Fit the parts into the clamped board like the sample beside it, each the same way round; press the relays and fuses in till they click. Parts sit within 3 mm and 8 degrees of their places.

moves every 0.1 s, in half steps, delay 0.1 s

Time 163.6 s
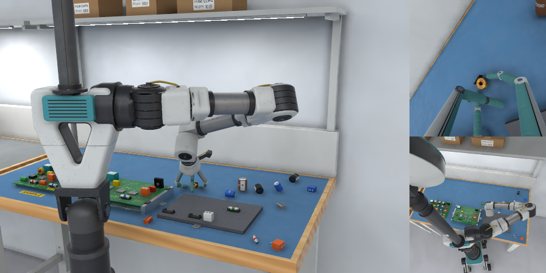C514 R487643632505570571495571430064t500553654i527515699m473515700e554548548

hold
Ri493496501m507496500
Ri492496500m509495499
Ri492495499m509495499
Ri491495499m509496499
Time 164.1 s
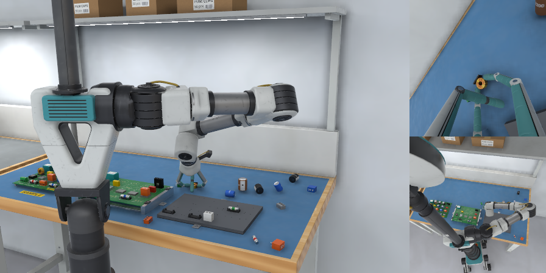C514 R487643632505570571495571430052t500553654i520511701m481510701e554548548

Ri490496498m511497498
Rm511498498
Ri490498498
Ri490499498
hold
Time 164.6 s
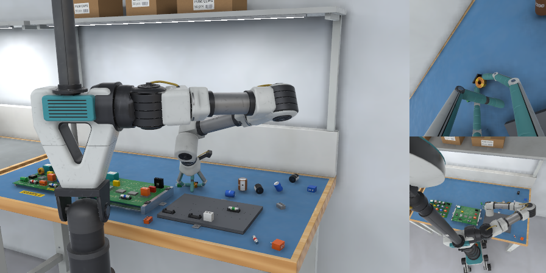C514 R487643632505570571495571430050t500553654i520508702m483508701e554548548

hold
R497488498
R497478498
R498466499
R498462499
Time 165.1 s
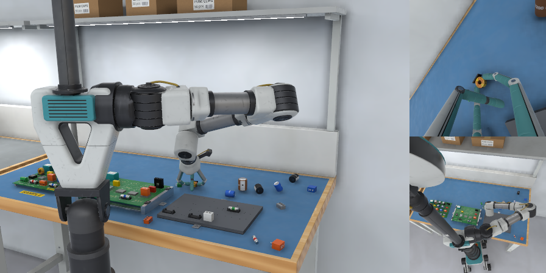C514 R487641632505571571495571430050t500553654i520509702m483508701e555548547

R497470501
hold
hold
R497496498
hold
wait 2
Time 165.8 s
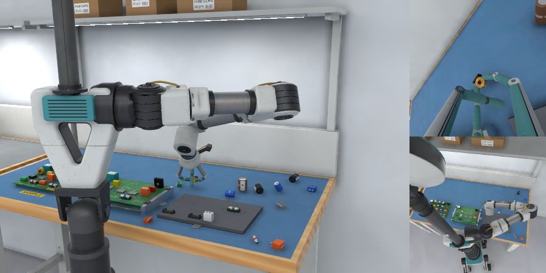C514 R487637632505570571495571430050t500553654i520509702m483508701e555547545

R477480501489502502500
R454464502477502508500
R424456508461504514500
R404460509450506519500e464454604
R389464509445506520500e448450620
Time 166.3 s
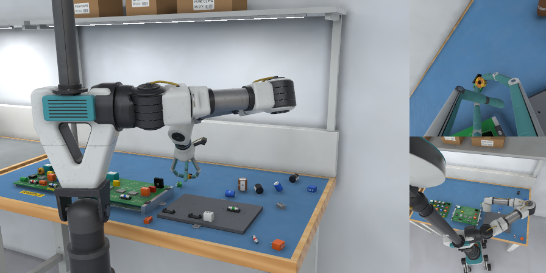C514 R479633632502580560490560420050t500553654i520509702m483508701e553544551

R386466511442508521500e438454620
R384468510439508521500
R382468508439508521500
R383470507439508521500
R383474507439508518500
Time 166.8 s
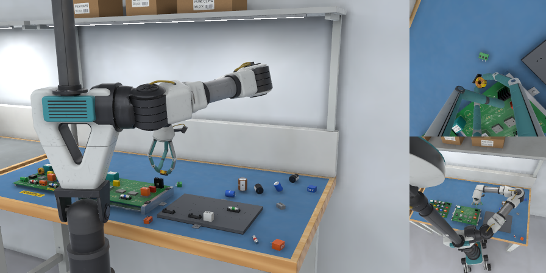C514 R455628632492597521479519404050t500553654i520509702m483508701e540535578

R383474507439508518500
R382476508439508518500
R383478507440510517500e405534585
R385480505439510514500e399538579
R385484505438508513500
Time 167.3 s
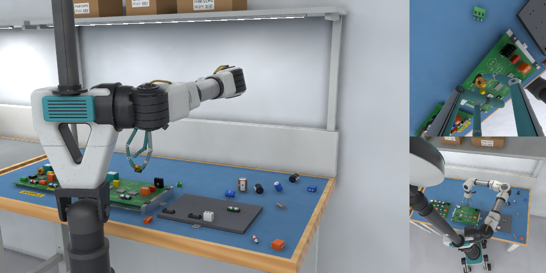C514 R430623631480595478473473408050t500553654i520509702m483508701e521538598

R383490504438508513500
R387506505440508512500
R396524503444508510500
R417546501457506506500
R440558499469504506500
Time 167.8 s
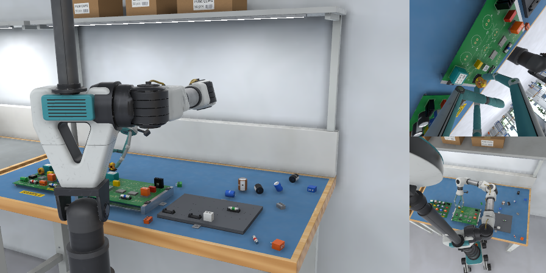C514 R407623630471575441472434430050t500553654i520509702m483508701e496551613

R465560498483502503500
R482552497
R492534497
hold
hold
